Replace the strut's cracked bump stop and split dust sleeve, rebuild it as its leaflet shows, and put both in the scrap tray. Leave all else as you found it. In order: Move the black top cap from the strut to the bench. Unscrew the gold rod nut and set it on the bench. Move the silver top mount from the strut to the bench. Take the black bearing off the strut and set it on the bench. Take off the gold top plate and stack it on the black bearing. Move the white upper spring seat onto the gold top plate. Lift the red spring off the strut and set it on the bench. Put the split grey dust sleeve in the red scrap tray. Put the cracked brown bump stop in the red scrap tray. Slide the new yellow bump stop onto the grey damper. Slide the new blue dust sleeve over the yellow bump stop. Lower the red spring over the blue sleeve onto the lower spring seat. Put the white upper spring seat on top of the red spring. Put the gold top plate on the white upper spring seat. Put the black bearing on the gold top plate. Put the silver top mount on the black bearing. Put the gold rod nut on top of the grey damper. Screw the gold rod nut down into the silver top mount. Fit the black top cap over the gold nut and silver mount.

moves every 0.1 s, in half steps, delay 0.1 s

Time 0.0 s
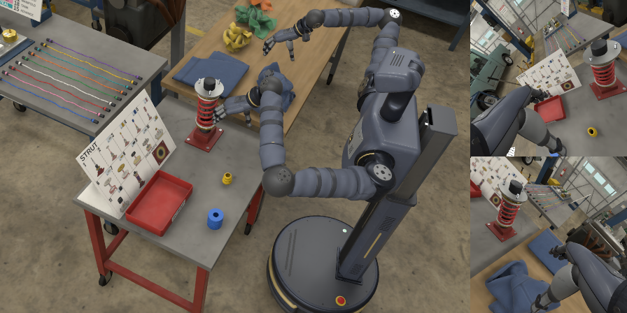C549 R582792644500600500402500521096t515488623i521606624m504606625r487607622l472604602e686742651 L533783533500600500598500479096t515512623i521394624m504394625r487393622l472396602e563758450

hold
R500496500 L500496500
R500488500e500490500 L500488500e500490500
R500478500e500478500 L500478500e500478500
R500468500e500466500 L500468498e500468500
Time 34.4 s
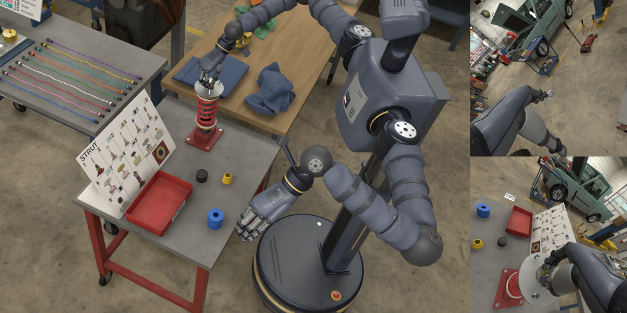C549 R512797596500600500425501433011t517534624i524558625m507561625r490542556l478541551e594720648 L544737402500600500587500550096t515512623i521394624m504394625r487393622l472396602e633718380

R495500506500440500500
R495500506498426498500
R495500506498410498500e439514462
R496500504498398500500
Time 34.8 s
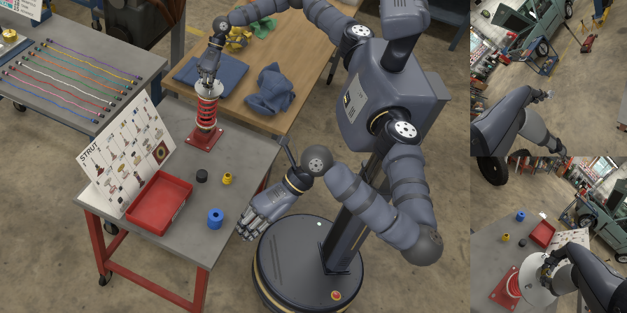C549 R512797597501600501469501405011t517534624i524558625m507561625r490542556l478541551e588723645 L544737403500600500587500550096t515512623i521394624m504394625r487393622l472396602e633718380

R496500502500392500500
R496500502500392500500
R496500500500392498500e420506416
R496500500500390498500
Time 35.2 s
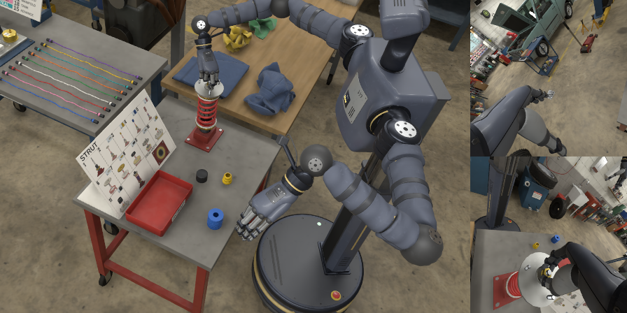C549 R512797597499600500547501412011t516534624i524558625m507561625r490542556l478541551e572726633 L544737403500600500587500550096t515512623i521394624m504394625r487393622l472396602e633718380

R496498500500390498500
R498498498502392498500e451498429
R498498498502392498500t497512495r500501500
R500498498502408498500
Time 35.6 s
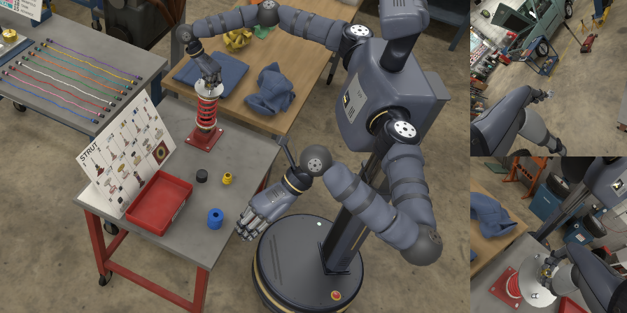C549 R511797597499600500597501475011t516534624i524558625m506561625r490542556l478541551e560727616 L544737403500600500587500550096t515512623i521394624m504394625r487393622l472396602e633718380

R500498498500430500500e490484483
R500498496500458500500
Rt499514496i499496499
hold
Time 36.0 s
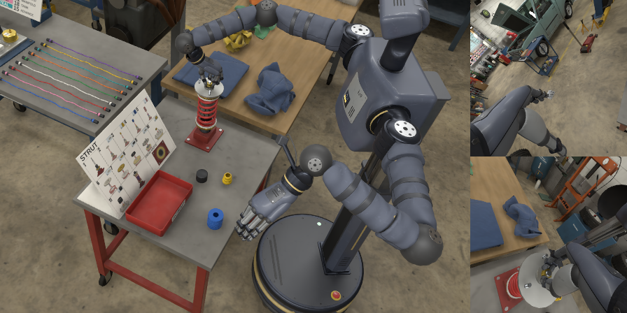C549 R511797597499600500598501519011t515533623i524557624m506561624r490543556l478541551e557724612 L544737403500600500587500550096t515512623i521394624m504394625r487393622l472396602e633717380

R500498496500500498500
hold
R502498498500500500500
hold
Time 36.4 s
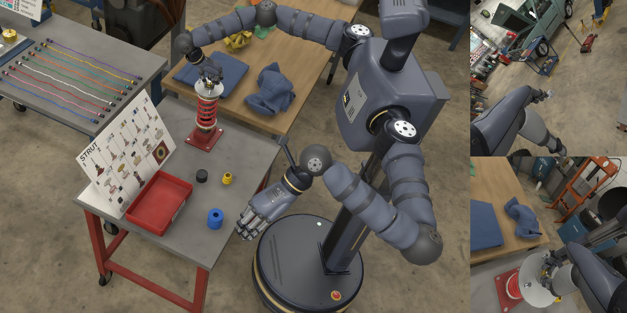C549 R511797597500600500598500519011t515533624i524557625m507561625r490543556l478541551e557724611 L544737403500600500587500550096t515512623i521394624m504394625r487393622l472396602e633717380

hold
R502498496500524500500t500512496m499494498
R502500496500550500500t500506498i500498499m500497499
R500500498500578500500t500499500i500501500m500501500
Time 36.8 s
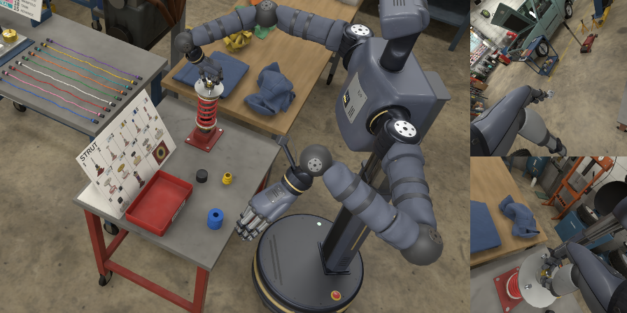C549 R511797597500600500600500508011t515533624i524557625m506561625r490543556l478541551e557724612 L544737403500600500587500550096t515512623i521394624m504394625r487393622l472396602e633717380

R500500498500600500500t500498500i500502500m500502500e519508532
R500500498500608500500t500497500i500503500m500503500
R500498500500608502500t500496500i500504500m500503500
R500498500498608502500t500495500i500508500m500505500r500499502l500499502
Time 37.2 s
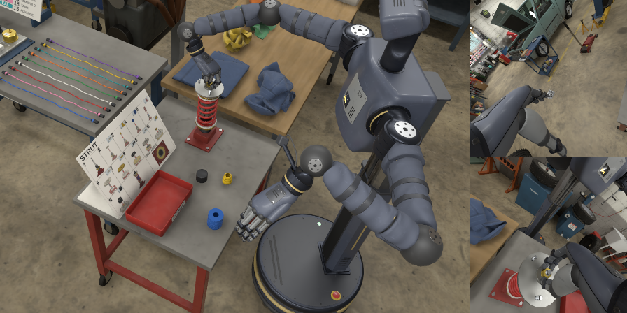C549 R511797597500600501579501439017t515530624i524561625m506565625r490543556l478541551e561727618 L544737403500600500587500550096t515512623i521394624m504394625r487393622l472396602e633718380

R500498502498610502500i499508500m500503500r500500504l501498505e570492583
R500500502498610500500r500499504l500499504
R502500500498608500500i500502500r500497504e581484572
R502500500500606502500r500497504l500500502
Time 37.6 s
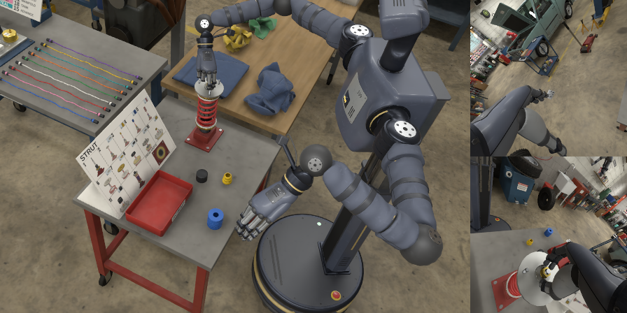C549 R511797597501600501509501400027t515526624i523569625m506568625r490542560l478540555e575726635 L544737403500600500587500550096t515512623i521394624m504394625r487393622l472396602e633718380

R502498500500604502500r500499504
R502498500500588502500r500501503e553474535
R500500500500568502500r500500502l500500502
R500502500500560502500r500500502
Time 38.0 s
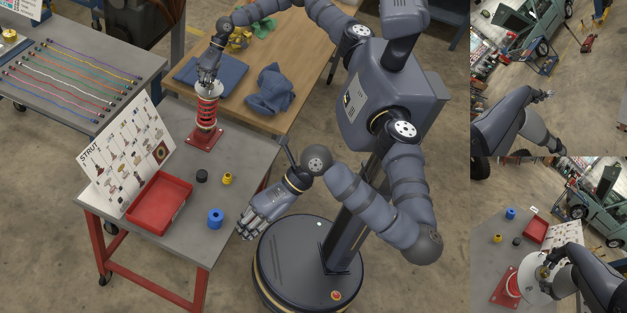C549 R511796597501600500442501418027t515526624i524569625m506568625r490540565l478540557e590721646 L544737403500600500587500550096t515512623i521394624m504394625r487393622l472396602e633718380

R500502500500558500500
R500498498500556500500l501500501
R502500498500554500500
R500500498500554500500e506512505
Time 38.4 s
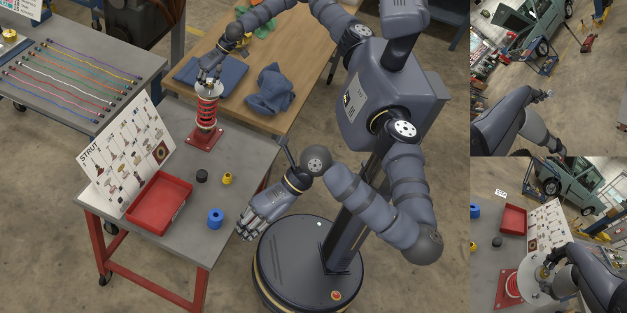C549 R511796597501600500414501450027t515526624i524569625m506568625r490540566l478540559e594718648 L544737403500600500587500550096t515512623i521394624m504394625r487393622l472396602e633717380

R500500500500558500500l500499501
R500500502500566500500
R496498502500572502500
R498500500500582500500
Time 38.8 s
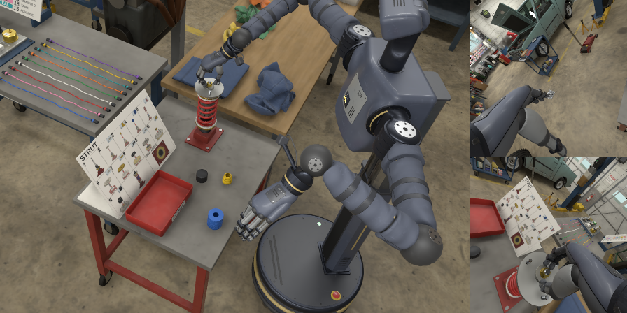C549 R511796597501600500400501493027t515526624i524569625m506568625r490540566l479539560e594720648 L544737403500600500587500550096t515512623i521394624m504394625r487393622l472396602e633718380

R498500500500596500500
R498500498502604500500e424502452
R498500500502608498500
R498500500502610498500
